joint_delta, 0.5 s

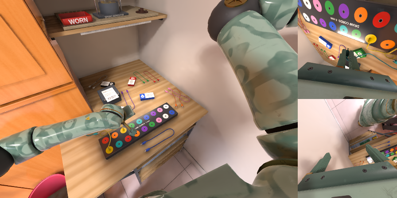R joints 111 6 61 131 18 123 -6, 141 -489 380, 0 0 -100, 0 100 0, 110. L joints 70 17 -90 102 56 -83 127, 489 -37 104, 52 -27 -81, -8 93 -36, 11. Torso joints 353. Base. Head -20 47. Camera 136 -27 590, 64 -24 -73, -34 -94 0

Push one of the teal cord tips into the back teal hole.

R499500501500500500500500 L508324406372482359475489
